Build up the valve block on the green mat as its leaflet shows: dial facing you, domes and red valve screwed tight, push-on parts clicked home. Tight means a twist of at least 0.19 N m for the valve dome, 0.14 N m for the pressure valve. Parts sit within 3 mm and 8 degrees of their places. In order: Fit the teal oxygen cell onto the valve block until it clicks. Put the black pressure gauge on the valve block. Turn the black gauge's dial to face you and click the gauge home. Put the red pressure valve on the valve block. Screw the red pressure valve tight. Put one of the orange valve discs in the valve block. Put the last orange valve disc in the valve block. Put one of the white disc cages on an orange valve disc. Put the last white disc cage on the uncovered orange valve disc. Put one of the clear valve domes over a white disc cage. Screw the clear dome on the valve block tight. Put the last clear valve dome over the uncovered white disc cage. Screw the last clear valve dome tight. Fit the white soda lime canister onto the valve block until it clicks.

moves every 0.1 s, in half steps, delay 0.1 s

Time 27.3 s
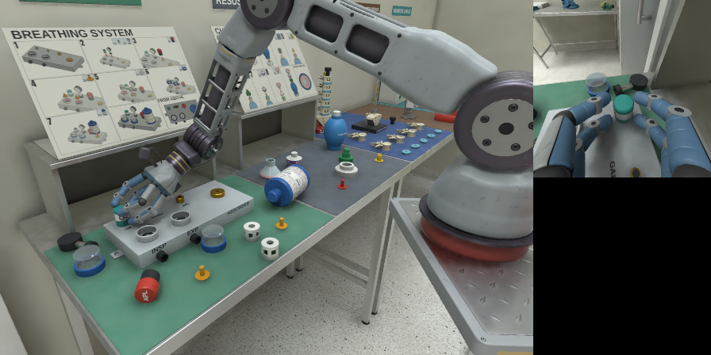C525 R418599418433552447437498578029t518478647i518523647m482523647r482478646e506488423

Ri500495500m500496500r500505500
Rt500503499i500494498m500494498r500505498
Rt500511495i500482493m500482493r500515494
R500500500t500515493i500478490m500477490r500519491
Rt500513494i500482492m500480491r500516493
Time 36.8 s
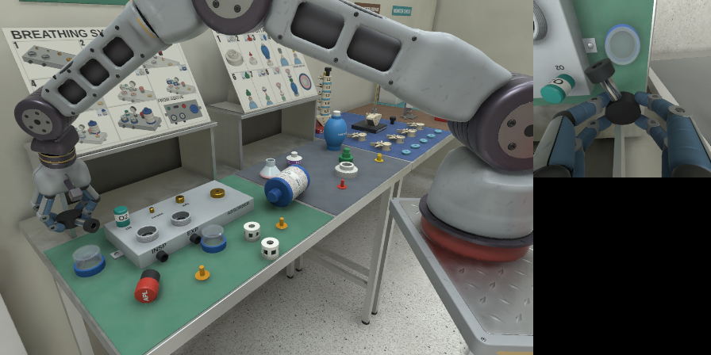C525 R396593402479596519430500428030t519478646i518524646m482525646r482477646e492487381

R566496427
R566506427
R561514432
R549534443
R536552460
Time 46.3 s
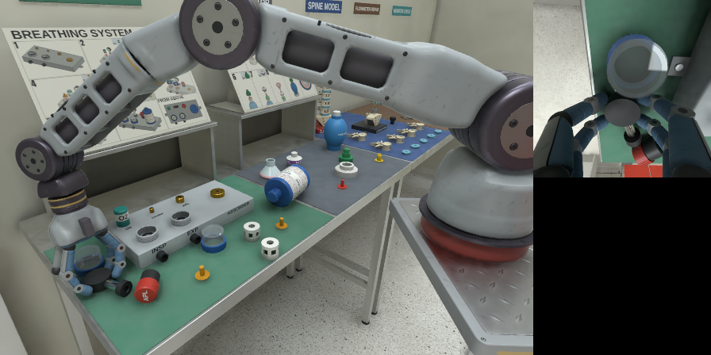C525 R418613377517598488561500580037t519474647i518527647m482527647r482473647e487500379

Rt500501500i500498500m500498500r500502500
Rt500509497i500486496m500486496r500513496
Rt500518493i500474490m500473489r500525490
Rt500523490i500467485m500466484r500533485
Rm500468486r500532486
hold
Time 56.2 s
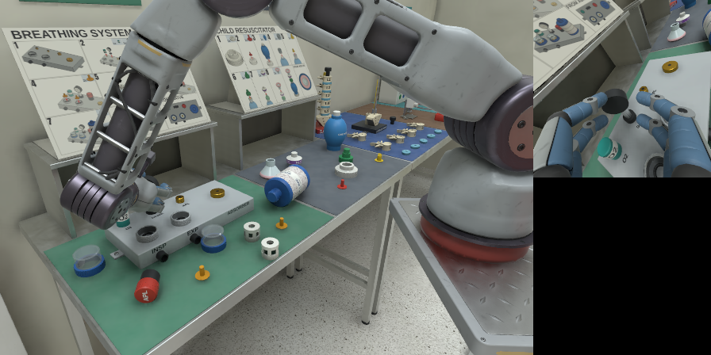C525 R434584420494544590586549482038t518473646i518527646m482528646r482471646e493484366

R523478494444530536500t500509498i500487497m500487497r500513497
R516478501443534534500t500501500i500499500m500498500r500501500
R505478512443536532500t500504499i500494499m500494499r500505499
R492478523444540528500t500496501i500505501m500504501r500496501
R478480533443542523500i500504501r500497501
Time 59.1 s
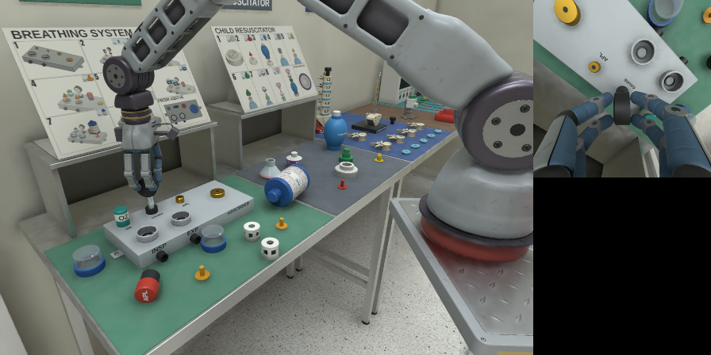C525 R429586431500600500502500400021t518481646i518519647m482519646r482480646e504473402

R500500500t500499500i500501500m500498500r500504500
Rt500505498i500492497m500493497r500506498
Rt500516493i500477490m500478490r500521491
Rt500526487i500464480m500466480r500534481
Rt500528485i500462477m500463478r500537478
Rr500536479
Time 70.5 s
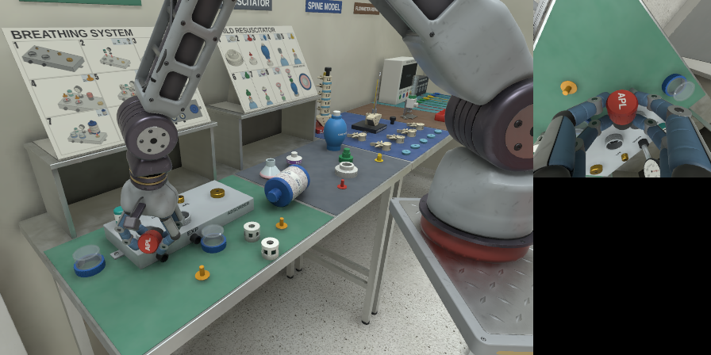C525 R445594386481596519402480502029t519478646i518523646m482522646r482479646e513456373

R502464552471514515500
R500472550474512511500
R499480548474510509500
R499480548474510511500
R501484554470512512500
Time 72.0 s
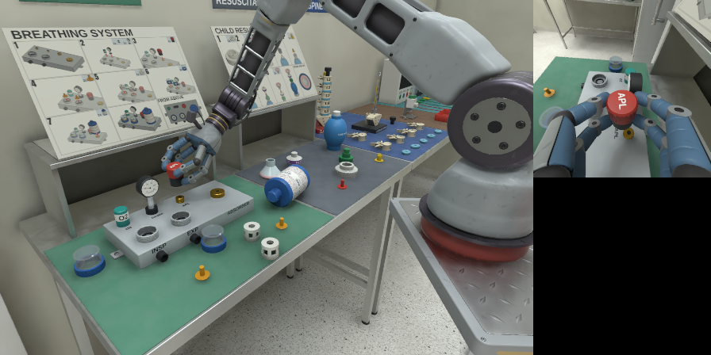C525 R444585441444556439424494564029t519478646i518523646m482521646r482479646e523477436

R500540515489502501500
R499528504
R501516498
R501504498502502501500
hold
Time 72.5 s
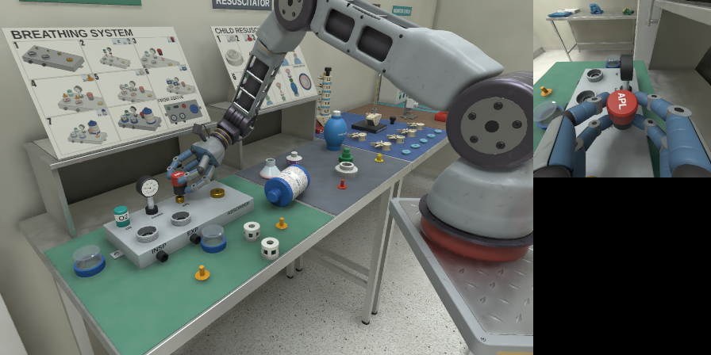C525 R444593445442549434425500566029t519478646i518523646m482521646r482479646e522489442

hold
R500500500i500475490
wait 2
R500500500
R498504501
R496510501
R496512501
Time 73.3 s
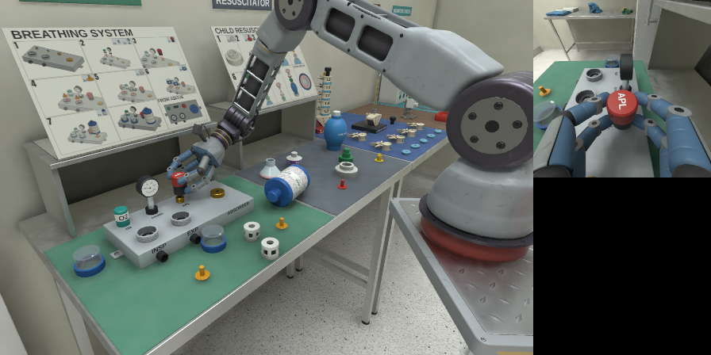C525 R444593445442549435425499567029t519478646i518523646m482521646r482479646e522489442

R496510501
R496510501
R498512499
R500512500
R500512500
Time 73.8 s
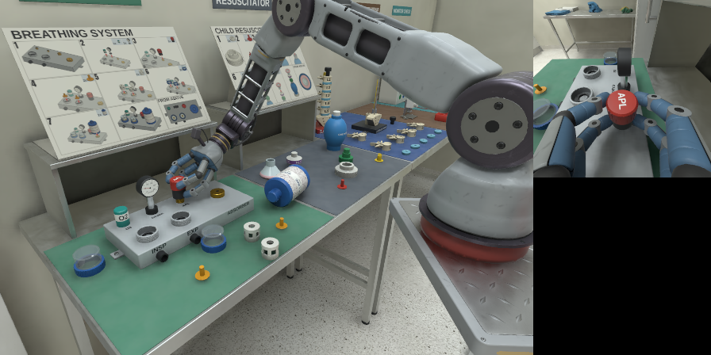C525 R443597446442549435425499566029t519478646i518523646m482521646r482479646e520492443

R500512500
hold
hold
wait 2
R500500500t499517494i501475490m501476491
hold
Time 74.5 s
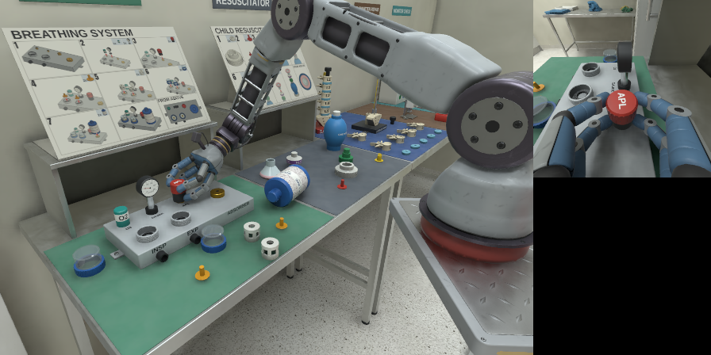C525 R443599445442549435425499567029t518478646i518523646m482521646r482479646e520493443

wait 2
R499500502502498501500t500510497i500485495m500486496r500513496
Rt500501500i500498500m500499500r500501500
R499500502501498502500t500499500i500501500m500501500r500499500
hold
Rt500500499i500501500m500501500
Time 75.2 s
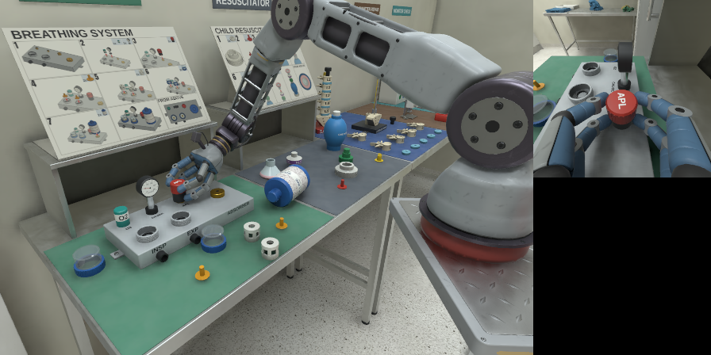C525 R443599446442549435425498566033t518476647i518525646m482523647r482476647e520493443

Rt500500499m500501500r500500499
Rt500496500i500504500m500504500r500497500
Rt500492500i500508500m500509500r500491500
Rt500491500i500508500m500509500r500491500
Rt500495500i500505500r500494500
Rt500499500
hold
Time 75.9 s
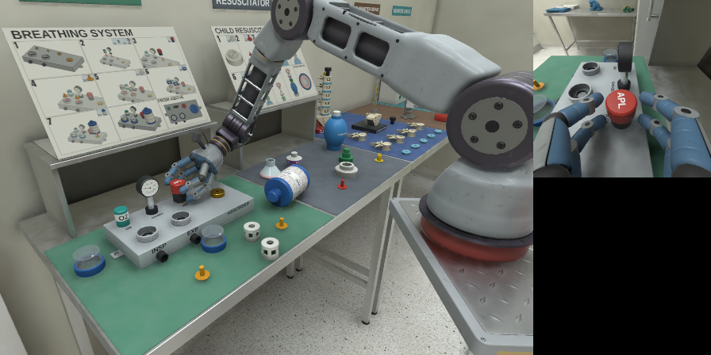C525 R443599446442549435425498566050t518466646i518533646m482532647r482467646e520493443

R502500501
R507494506
R515486513
R520476518512494503500
R519468520524486511500t500501500i500499500m500498500r500501500
R512460516540472520500t500505500i500496500m500495500r500505500
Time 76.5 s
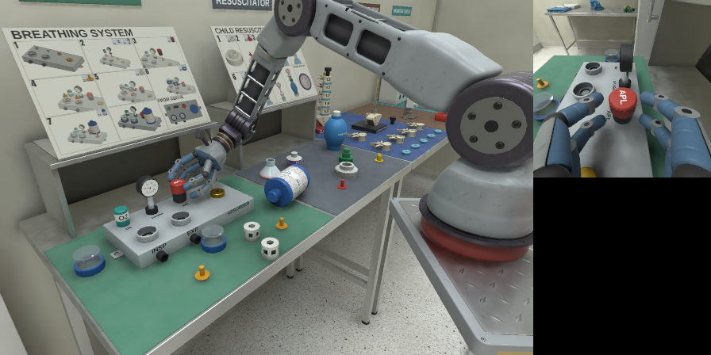C525 R446596448443550435424495564050t518467646i518533646m482533647r482467646e522491444

R504460507553462525500
R497460497562452530500t500503500i500496500m500495499
R495464495565446529500t500512497i500482496m500482495r500518496
R494472492563442526500t500501500i500499500m500499500r500501500
R494480492559440525500i500502501m500504501
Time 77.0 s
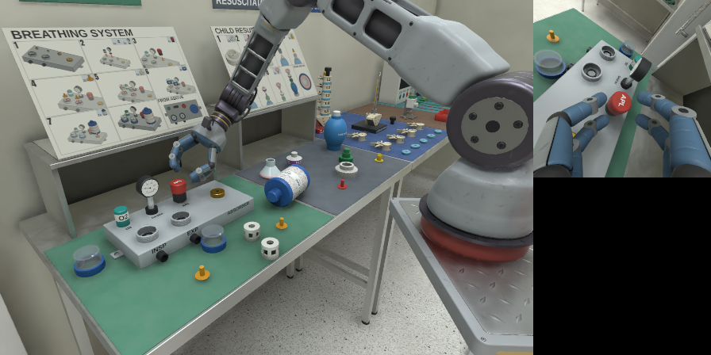C525 R447586450451567444414454522036t518474646i518526646m482524645r482475646e524477437

R492490491558436523500r500492502
R492494491557434520500
R492498491553430517500
R494498492552428515500
R492498491549426512500
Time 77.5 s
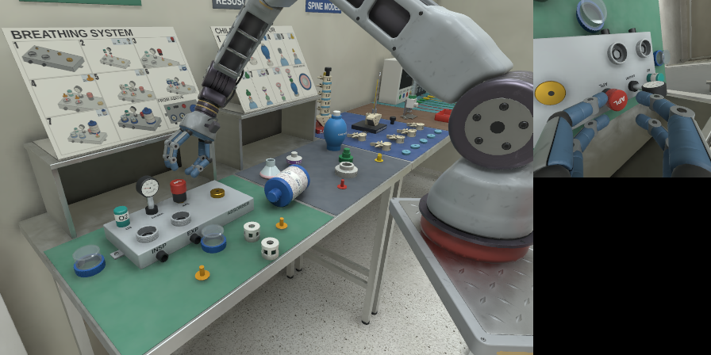C525 R446584448464584459435446447039t518473646i518527647m482528646r482473647e523469427

R492498491547426509500
R491500493544424506500
R493498490541420503500
R492500491537418500500
R494500492536418498500
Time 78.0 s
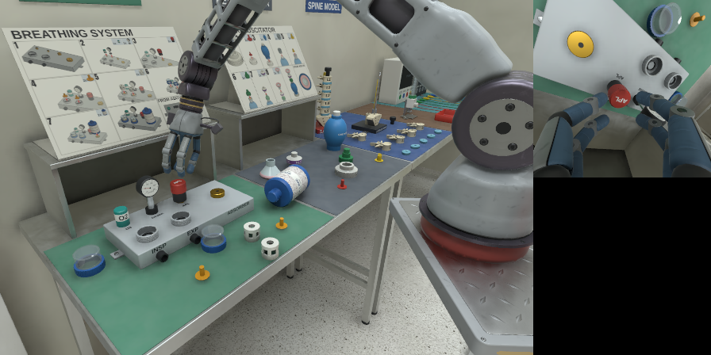C525 R444584446480595477494475403039t518473646i518527647m482528646r482472647e519466419

R494500492533418493500
R492500491530420490500
R494504492524430490500
R493508494517442490500
R497508497510460493500
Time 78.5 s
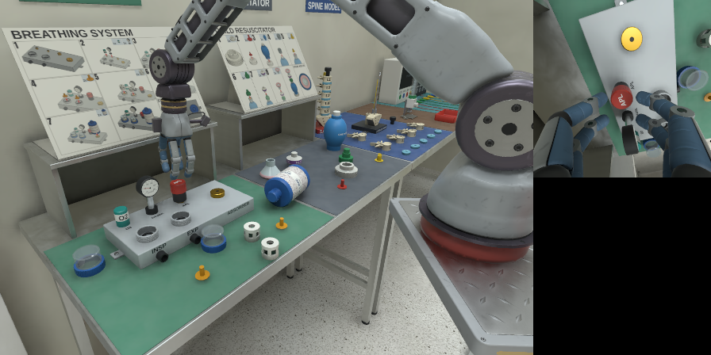C525 R443584445496600495561499421039t518473646i518527647m482528646r482472647e514467411

R499510498506478493500
hold
R498502499502498501500
hold
R500500500500500500500
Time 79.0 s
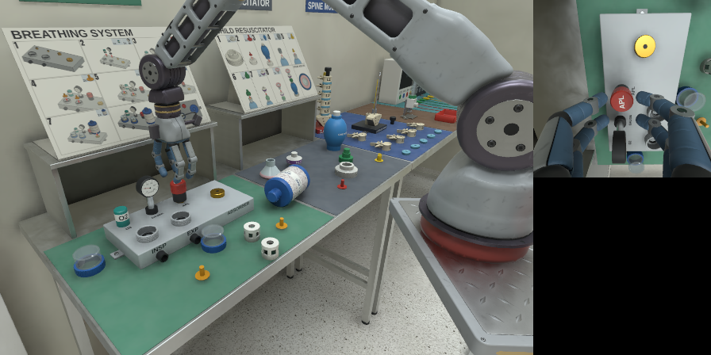C525 R443586445500600500575500434039t518473646i518527647m482528646r482472647e511468410

hold
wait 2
R500506500
R502514501t500501500i500498500m500499500r500502500
R502526501t500504500i500495500m500495500r500505500
R501530502i500495500r500505500
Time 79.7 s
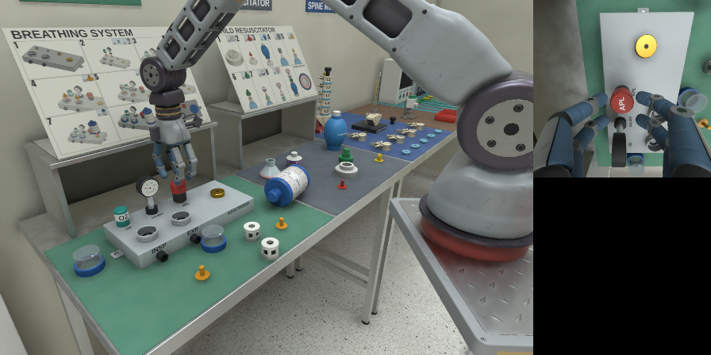C525 R443588445500600500575500434037t518473646i518527647m482528646r482473647e511469410

R501528502t500504500i500495500m500495500r500505500
R502518501t500504500i500495500m500495500r500505500
Rt500504500i500495500m500496500r500505500
Rt500504500i500495500m500495500r500505500
Rt500504500i500495500m500495500r500500499
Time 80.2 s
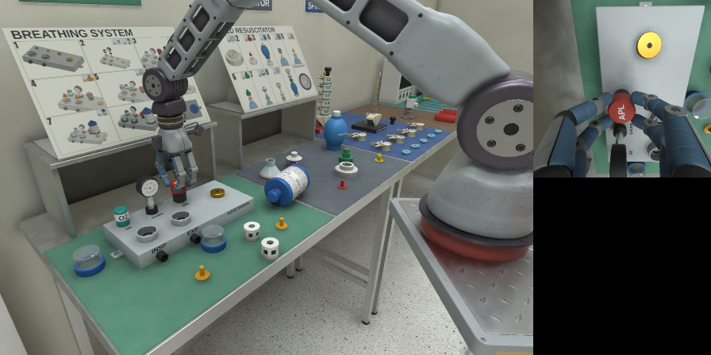C525 R443593445500600500575500434023t518480646i518519647m482521646r482479647e509471411

Rt500504500i500495500m500500501r500500499
Rt500502499i500495498m500496498r500507498
Rt500506498i500490496m500490496r500514496
Rt500507497i500489495m500488495r500515495
Rm500489496r500514496
R500500500
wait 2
R500500500498544499500
R500502500498588501500
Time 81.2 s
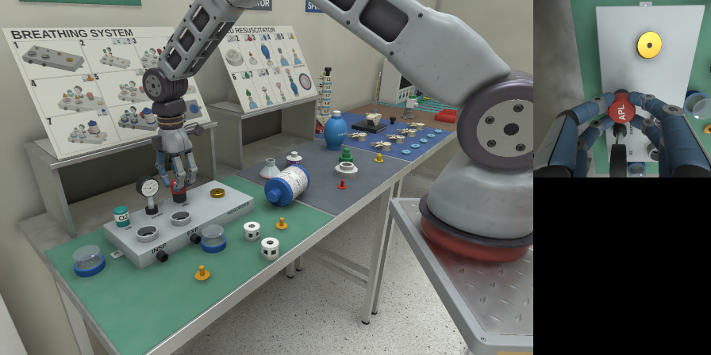C525 R443593445500600500575500434017t519483646i518516646m482518646r482481647e509472411

R500502500500608500500
R500500500500610500500t500507497i500488495m500488496r500514495
R500500500500610500500t500508497i500486494m500486495r500515494
R500500500500608500500t500509497i500484494m500484495r500517494
R500500500498608499500m500484494
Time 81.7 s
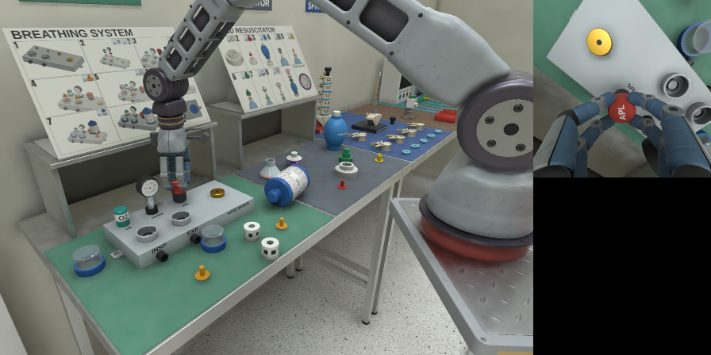C525 R443593445500600500496500400017t519483645i518516646m482518646r482482646e510471411

R500500500498610499500
R499500502500610500500
R500500500500610500500
R502500501500610500500
R501500502498608499500
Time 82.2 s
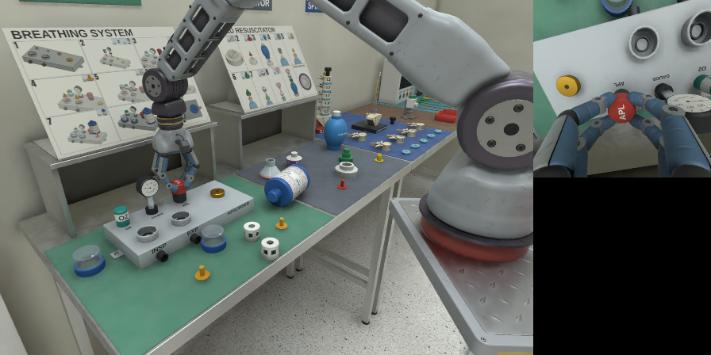C525 R443593445500600500410500457016t519484646i518516646m482518646r482482646e509472411

R501500502498608499500
R502500501500610500500
R502500501500610500500
R502500501500608500500
R502500501500608500500
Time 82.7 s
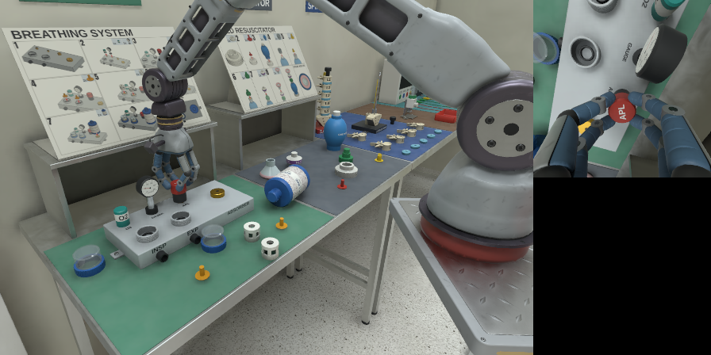C525 R443593445500600500410500543016t519484646i518516646m482518646r482482646e509472411

R502500501500610500500t499506498i500488496m500488496r500512496
R502500501498610499500t500502499i500496499m500496499r500504499
R502500501498602499500t500499500i500501500m500501500r500499500
R502500501500566500500
Ri500501500m500501500
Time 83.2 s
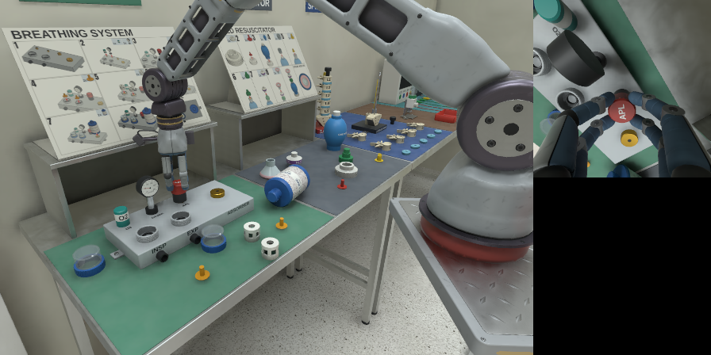C525 R443593445500600499491501600019t519482646i518518647m482519646r482481647e509472411

R502502501500496500500t500499500i500501500r500499500
R502502501500478500500t500497500i500503500m500503500r500497500
R502500501500444500500t500493500i500508500m500507500r500493500
R502500499500412500500t499492500i500509500
R500500500500396500500i500506500m500504500r500496500
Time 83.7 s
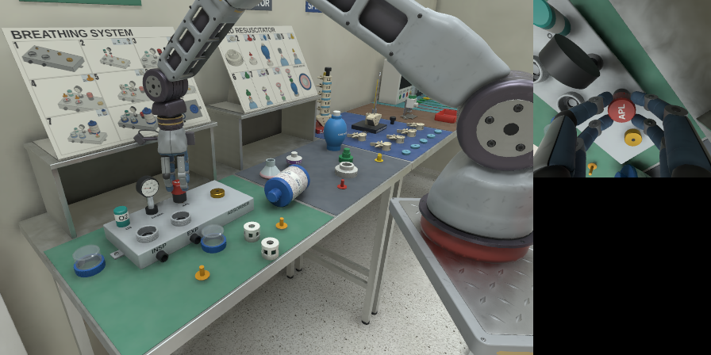C525 R443593445500600500477500597026t519479646i518521647m482522646r482478647e509472411

R498500499500392500500t499498501i500501500m500501500r500499500
R500500500500390500500
R500500500500390500500
R500500500500390500500t500501500
R500500500500392500500
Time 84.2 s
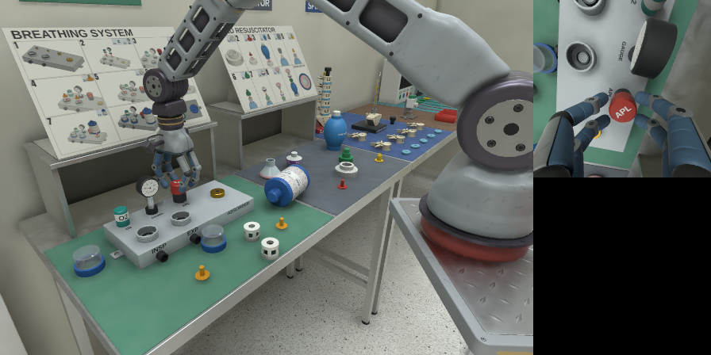C525 R443593445500600500407500536036t518474647i518526647m482526646r482474647e509472411

R500500500502392501500
R500500500502390501500
R500500500500390500500
R500500500500392500500
R500500500500392500500
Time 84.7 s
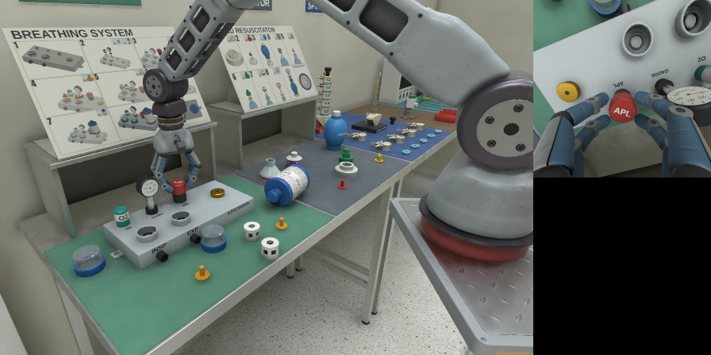C525 R443593445500600500419500442035t518474647i518526647m482526646r482474647e509472411

R500500500500390500500
R500500500500390500500
R500500500500392500500
R500500500502392501500
R500500500502390501500t500502500i500498500m500499500r500502500
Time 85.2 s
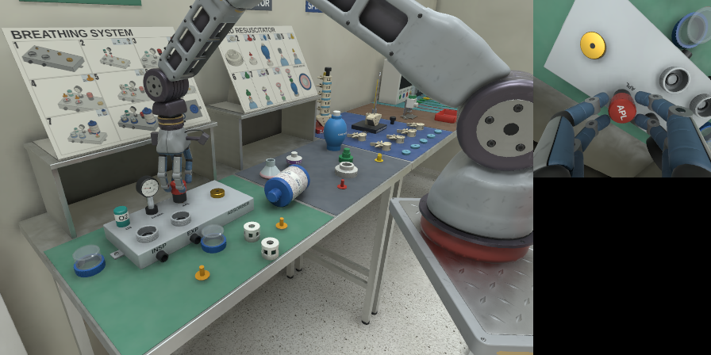C525 R443593445500600499513499401035t518474647i518526647m482526646r482474647e509472411

R500500500500390500500t500505500i500495500m500495500r500505500
R500500500500398500500t500505500i500495500r500505500
R500500500500436500500t500505500i500495500m500495500r500505500
R500498500500474500500t500505500i500495500m500495500r500505500
R500500500t500505500i500495500m500495500r500505500
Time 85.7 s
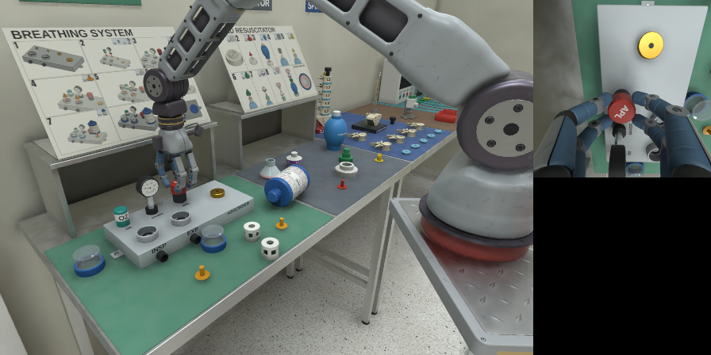C525 R443593445500600499579500439024t518480647i518520647m482521646r482479647e509472411

Rt500500499i500495500m500500501r500501500
Rt500502499i500498499m500498499r500503499
Rt500507498i500492497m500491497r500509497
Rt500511497i500488495m500487495r500514495
hold
R500500500500508500500r500513495
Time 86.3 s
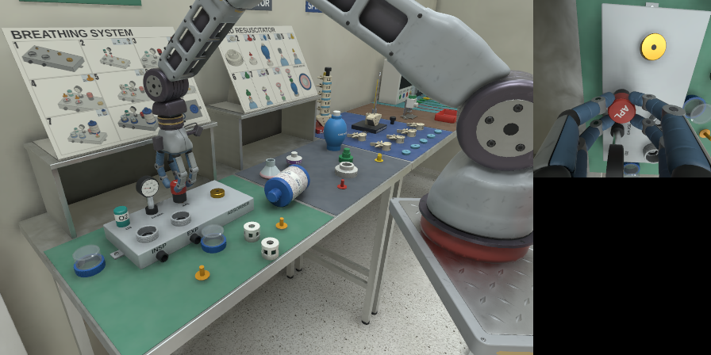C525 R443593445500600499580500440018t518483647i518517646m482518646r482481647e509472411

R500500500500544500500i500489496m500488496r500513495
R501500498500584500500
R501500498500606500500i500488496m500487496r500514496
R500500500500610500500t500509496i500487495m500486495r500515495
R500500500500610500500t500511495i500486494m500484494r500516494
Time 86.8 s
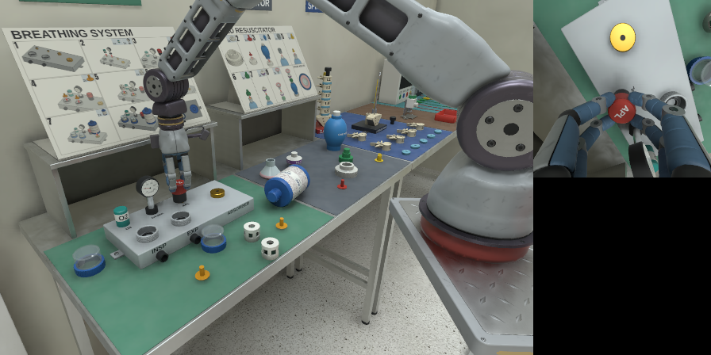C525 R443594445500600500531500405017t519483647i518516646m482518646r482481646e509472411

R500500500500610500500i500485494m500483494r500517494
R500500500498610499500
R500500500498610499500
R500500500500610500500t499510496
R500500500500610500500
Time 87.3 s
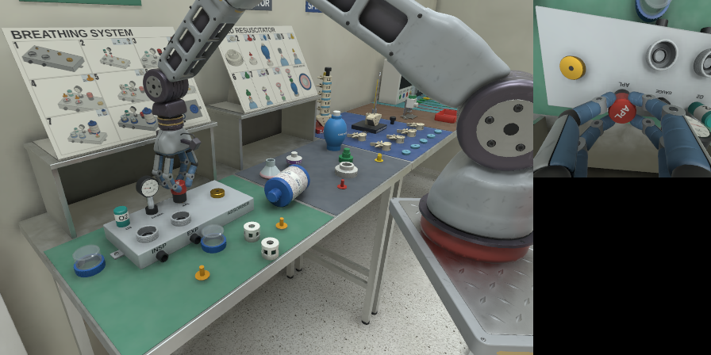C525 R443594445500600500438500422016t519485646i518516646m482518646r482482646e509472411

R500500500500612500500
R499500502498612499500
R499500502498610499500
R501498502500610500500
R502498501500610500500
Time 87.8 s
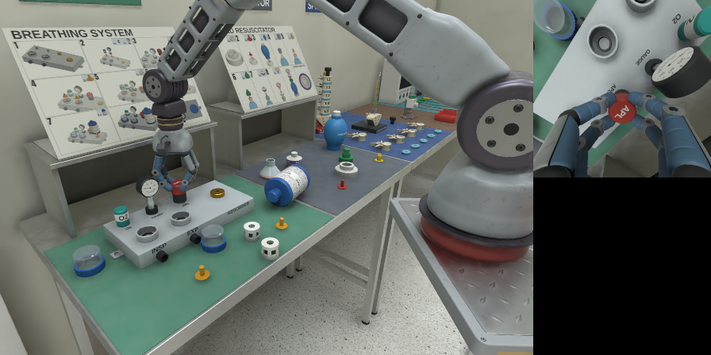C525 R443594445500600500402500520016t519485646i518516646m482518646r482482646e509472411

R502500501500610500500
R501500502500610500500
R501500502500610500500t500507498i500488496m500487496r500512496
R502498501498610501500t500502499i500496499m500495499r500504499
R502500501498604501500t500500499i500501500m500501500r500499500
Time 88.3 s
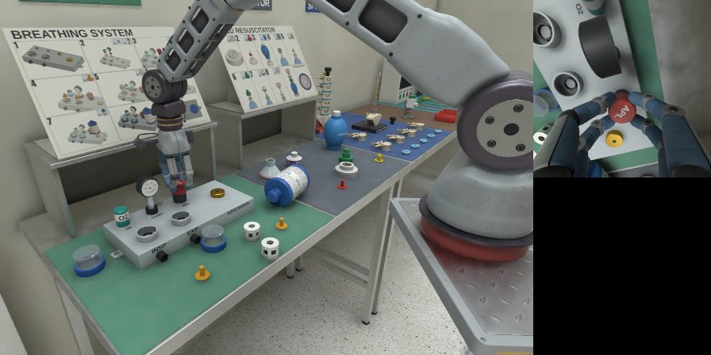C525 R443594445500600500454500589016t519484646i518517646m482519646r482482646e509472411

R502500501500566500500t500499500
Ri500501500m500501500
R502500501500496500500t499500500m500501500r500499500
R502500501500480500500t499498500i500503500m500503500r500497500
R502500501500446500500t499492500i500507500m500507500r500493500
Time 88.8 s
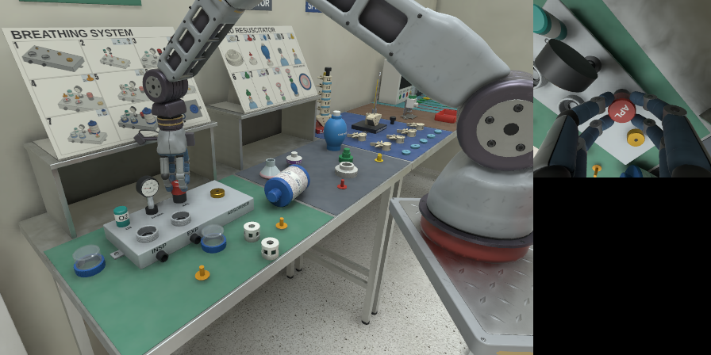C525 R443594445500600500488500599021t519482646i518519647m482521647r482480647e509472411

R502500499500412500500t500491500i500508500m500505500r500493500
R502500501500394500500t500493500i500505500r500496500
R500500500500392500500t500498500r500499500
R500500500500392500500t500501500
R500500500500392500500
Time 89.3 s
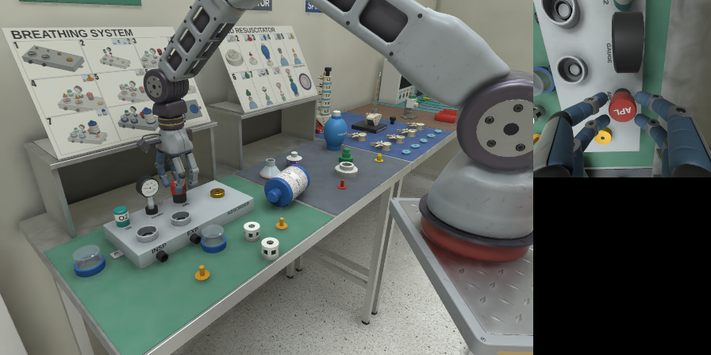C525 R443594445500600500420500559037t518473647i518526647m482526647r482474647e509472411

R500500500502392501500
R500500500502392501500
R498500499500392500500
R500500500501392498500
R500500500500392500500
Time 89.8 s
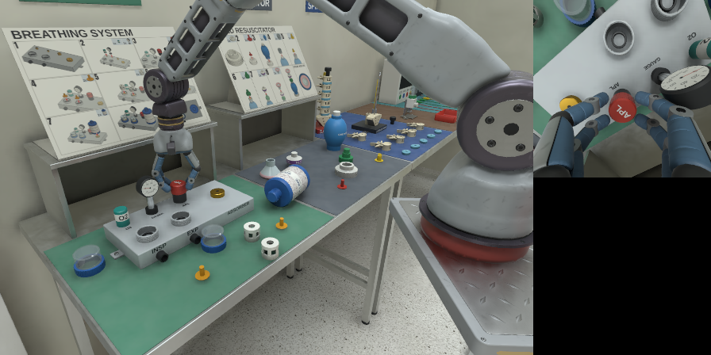C525 R443594445500600499406500466035t518474646i518526647m482526647r482474647e509472411

R500500500500392500500
R500500500500392500500
R500500500502392501500
R500500500502392501500
R500500500500392500500
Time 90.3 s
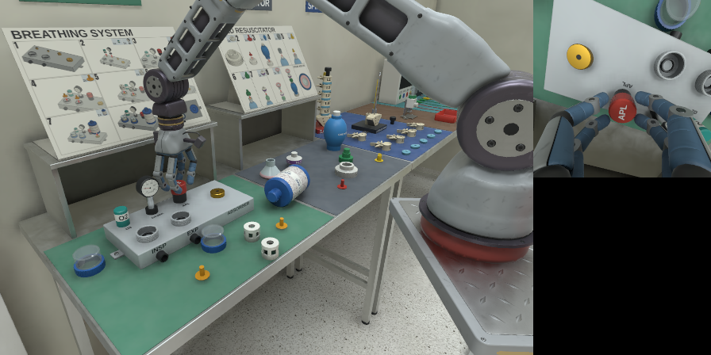C525 R443594445500600500475500403036t518474646i518526647m482526647r482474647e509472411

R500500500500392500500
R500500500500392500500t500501500i500498500m500498500r500502500
R500500500502392501500t500505500i500495500m500495500r500505500
R500500500502398501500m500495500r500505500
R500500500500434500500t500505500i500495500m500495500r500505500
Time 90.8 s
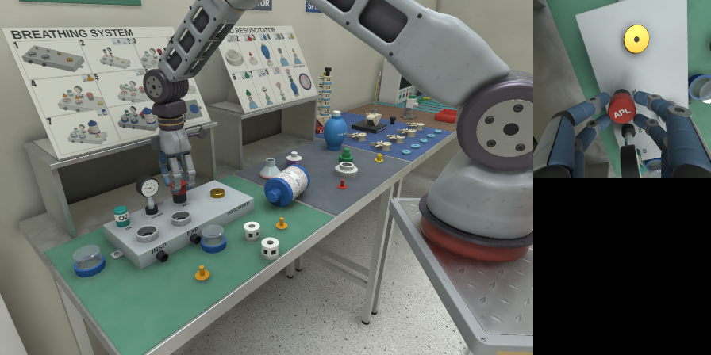C525 R443594445500600500566500425030t518477646i518523647m482523647r482476647e509472411

Rt500505500i500495500m500495500r500505500
R500500500t500505500i500495500m500495500r500505500
Rt500500501i500495500m500499500r500501500
Rt500499500i500498500
Rt500505498i500494498m500492497r500508497
Rt500511496i500488495m500486495r500515495
Rt500514495i500483493m500482493r500519493
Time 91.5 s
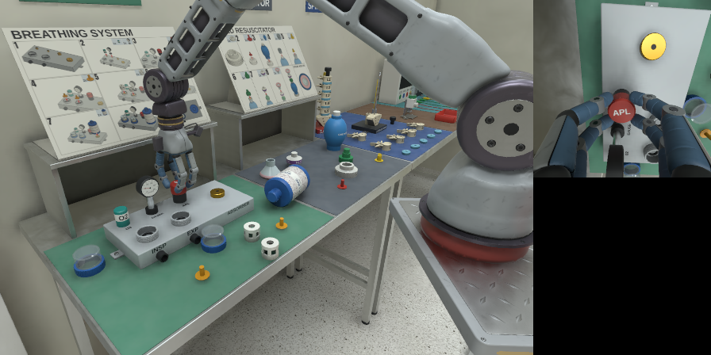C525 R443594445500600500579500439018t519482646i518517646m482518646r482481647e509472411

R500500500500506500500
R500500500500544500500t500511496
R500498500500584500500
R500498500500606500500
R500500500500610500500
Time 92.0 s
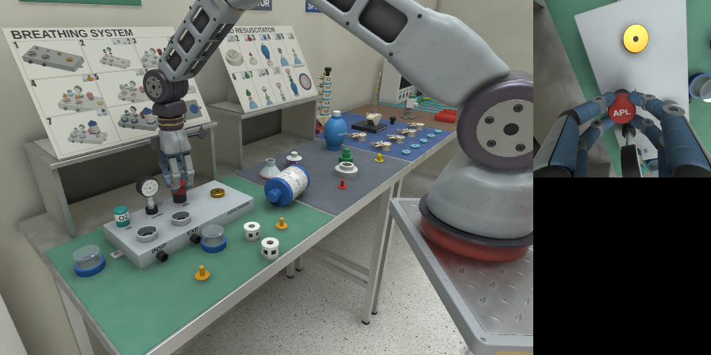C525 R443594445500600500550500413016t519484646i518516646m482518646r482482646e509472411

R500500500500610500500
R500498500500610500500
R500498500498610499500
R500500500498610499500
R500500500500610500500
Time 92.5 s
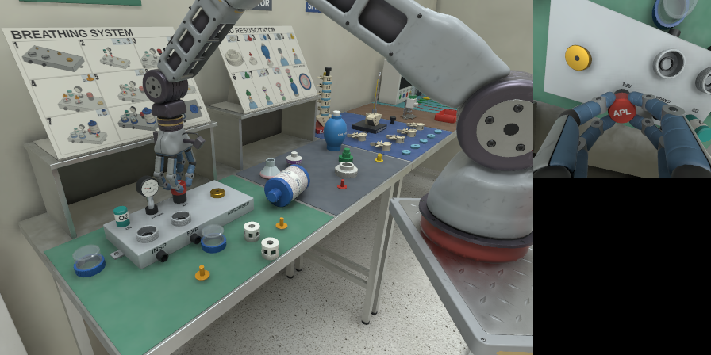C525 R443594445500600500446500416016t519484646i518516646m482518646r482482646e509472411

R500498500500610500500
R502498501500610500500
R502500501500610500500
R502498501500610500500
R502498501499610502500
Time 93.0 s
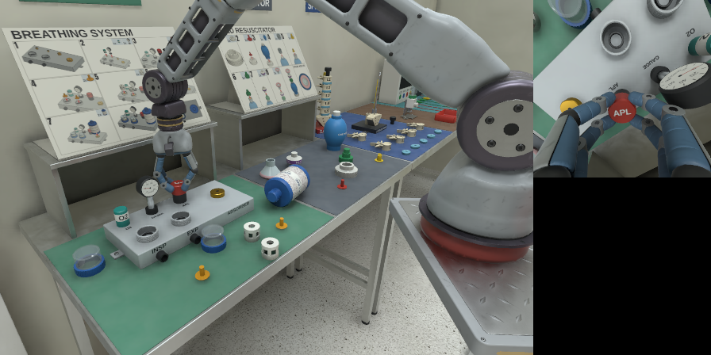C525 R443594445500600500401500490016t519484646i518517646m482518646r482482646e509472411

R502498501499610502500
R502498501498610499500
R502500501498612499500
R502498501500612500500t499508497i500488496m500487496r500512496
R502498501500610500500t500503499i500496499m500496499r500504499
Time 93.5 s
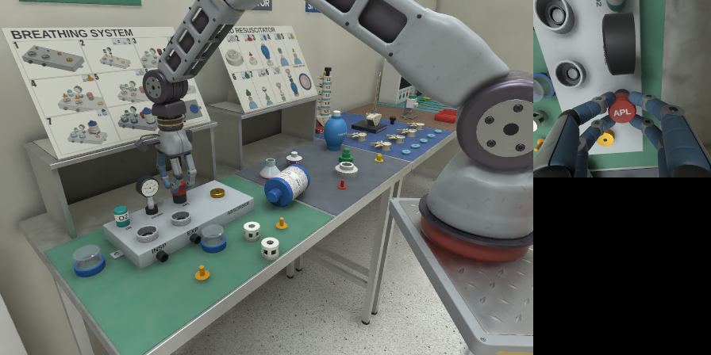C525 R443594445500600500438500578016t519484646i518517646m482518646r482483646e509472411

R502498501500602500500t500499500i500501500m500501500r500499500
R502500501500566500500
hold
R502500501500496500500t500499500i500501500m500501500r500499500
R502500501500480500500t500497500i500503500m500503500r500497500
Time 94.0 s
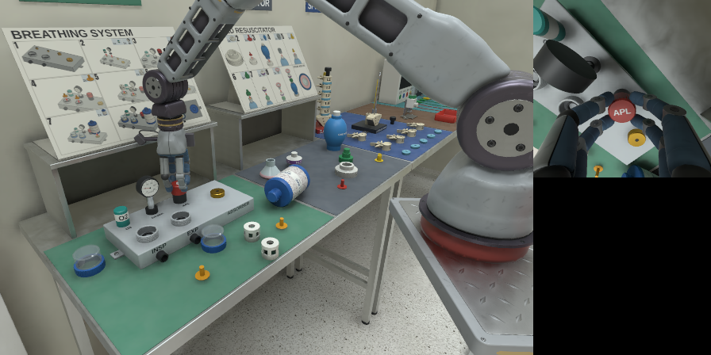C525 R443594445500600500491500600020t519482647i518519647m482520647r482481647e509472411

R502500501500446500500t500492500i500507500m500507500r500493500
R500500500500412500500t499491500i500508500
R500500500500394500500t499494500i500505500m500504500r500496500
R500500500500392500500t499499500m500501500r500499500
R500500500500392500500
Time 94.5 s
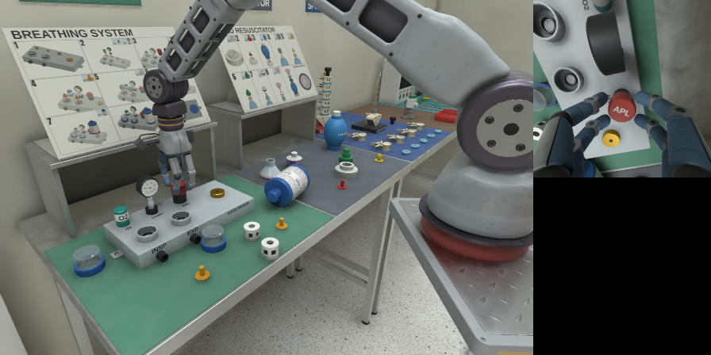C525 R443594445500600500425500567037t518473647i518526647m482526647r482474647e509472411

R500500500500392500500i500499500
R500500500500392500500
R500500500500392500500
R500500500502392501500
R500500500502392501500
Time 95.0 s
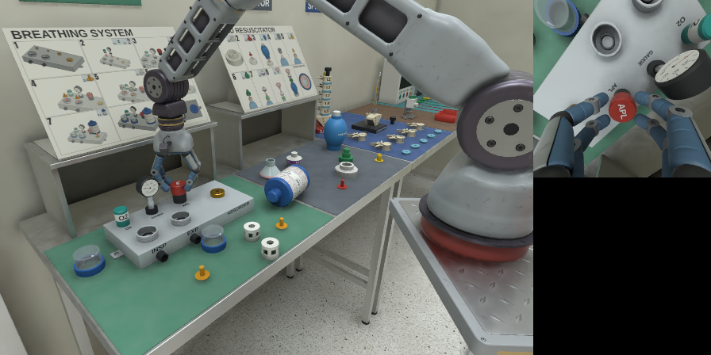C525 R443594445500600499401500485036t518474647i518526647m482526647r482474647e509472411

R500500500500392500500
R500500500501392498500
R500500500502392501500
R499500498500392500500
R500500500500392500500
